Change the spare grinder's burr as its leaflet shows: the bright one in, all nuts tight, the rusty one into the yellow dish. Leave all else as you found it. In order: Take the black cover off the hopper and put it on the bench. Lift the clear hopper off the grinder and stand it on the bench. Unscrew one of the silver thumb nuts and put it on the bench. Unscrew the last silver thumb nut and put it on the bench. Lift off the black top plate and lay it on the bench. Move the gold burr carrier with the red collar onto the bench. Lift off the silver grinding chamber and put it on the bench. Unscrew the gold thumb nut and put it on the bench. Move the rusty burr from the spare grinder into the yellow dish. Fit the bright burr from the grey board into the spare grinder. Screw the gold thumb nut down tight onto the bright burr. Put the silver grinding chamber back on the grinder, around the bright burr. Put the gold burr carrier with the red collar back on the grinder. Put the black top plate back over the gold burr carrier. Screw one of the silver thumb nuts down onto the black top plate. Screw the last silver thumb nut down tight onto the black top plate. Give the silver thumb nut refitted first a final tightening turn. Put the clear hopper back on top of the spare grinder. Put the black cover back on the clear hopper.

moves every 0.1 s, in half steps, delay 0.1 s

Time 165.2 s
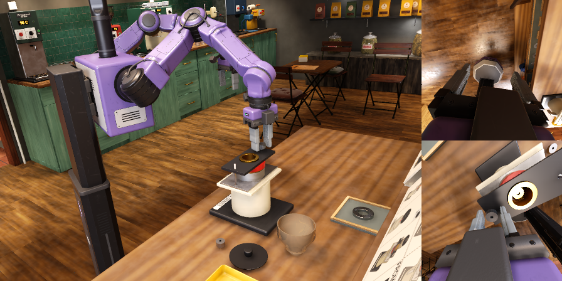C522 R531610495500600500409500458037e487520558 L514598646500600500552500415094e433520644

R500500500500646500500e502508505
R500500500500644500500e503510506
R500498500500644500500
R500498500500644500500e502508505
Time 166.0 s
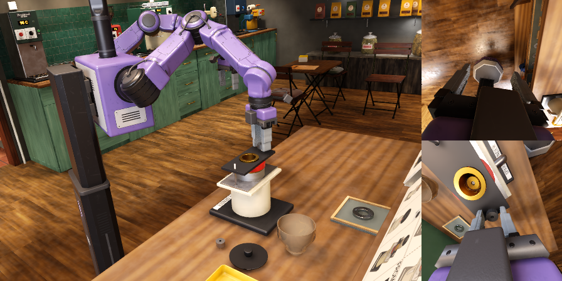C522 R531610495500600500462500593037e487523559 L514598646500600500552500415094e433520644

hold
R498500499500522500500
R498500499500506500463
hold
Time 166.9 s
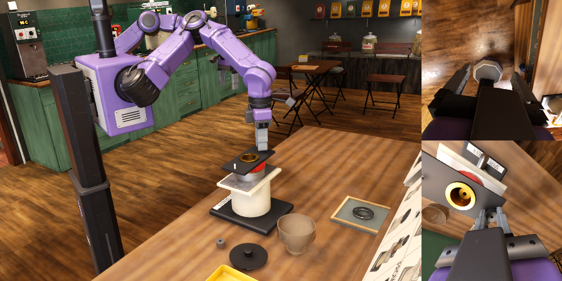C522 R531610496500600500495500600023e488523559 L514598646500600500552500415094e433520644

hold
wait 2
R500500500500456500500e501504503
R500500500500412500500
R500500500500374500500e500500500
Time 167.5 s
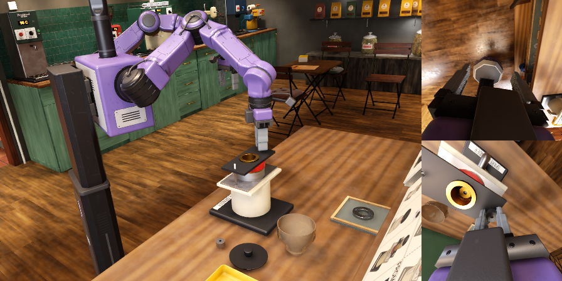C522 R531610496500600500485500599023e488523559 L514598646500600500552500415094e433520644

R500500500500362500500
R500500500500358500500e498496499
R500500500500356500500
R500498500500356500500e499496497
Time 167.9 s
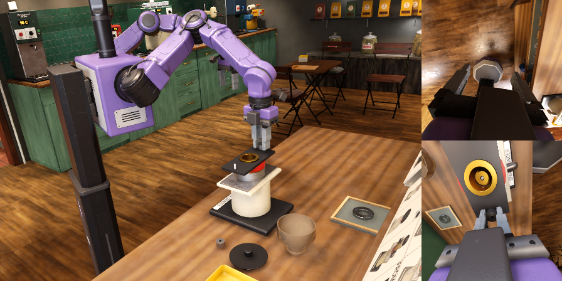C522 R531610496500600500421500562023e487522559 L514598646500600500552500415094e433520644

R500498500500356500500
R500500500500356500500e499494497
R500500500500354500500
R500500500500354500500e498494495
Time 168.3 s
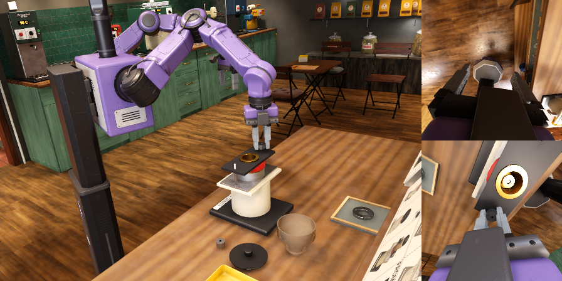C522 R531610496500600500401500486023e487521558 L514598646500600500552500415094e433520644

R500500500500356500500
R500500500500356500500e497494494
R500500500500356500500
R498500499500356500500e497492492
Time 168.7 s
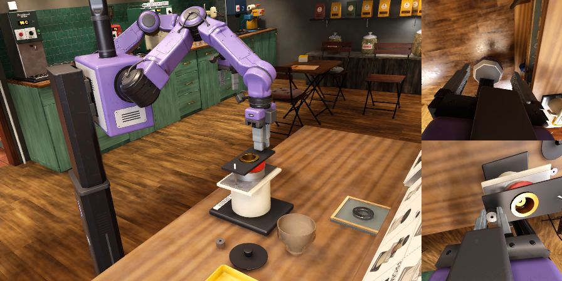C522 R531610496500600500441500419023e487520557 L514598646500600500552500415094e433520644

R498498499500362500500
R498496499500400500500
R500494500500442500500e498496499
R500494500
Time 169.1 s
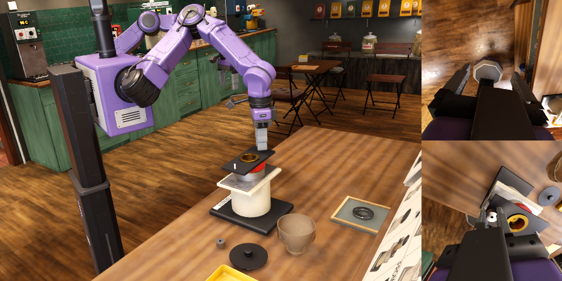C522 R531610495500600500506500400023e486518556 L514598646500600500552500415094e433520644

hold
hold
hold
hold
R500484500
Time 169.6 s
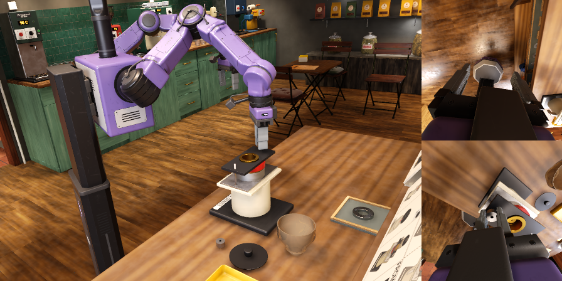C522 R531609496500600500512500401023e486518556 L514598646500600500552500415094e433520644

R500470500
R500462500
R497464501
hold
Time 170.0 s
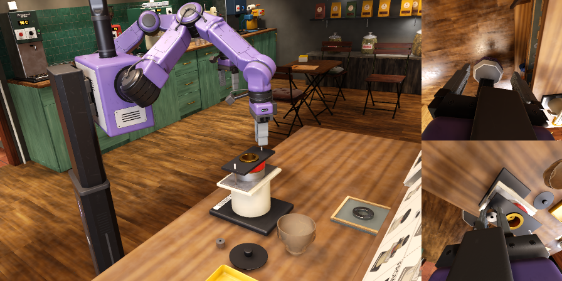C522 R531605495500600500512500401023e484516556 L514598646500600500552500415094e433520644

R500488500
hold
hold
hold
